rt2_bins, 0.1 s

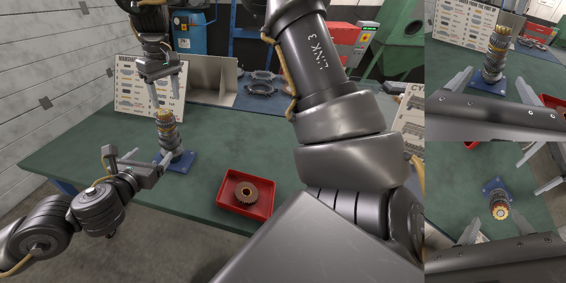R 573 -254 275, 0 0 -100, -19 98 0, 68. L 502 -146 156, 62 -74 -26, -77 -64 0, 94. Head -40 41. Camera 115 -53 521, 57 -48 -66, -64 -77 0

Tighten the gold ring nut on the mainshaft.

0 121 116 132 128 128 128 97 128 128 128 128 128 128 36 128 128
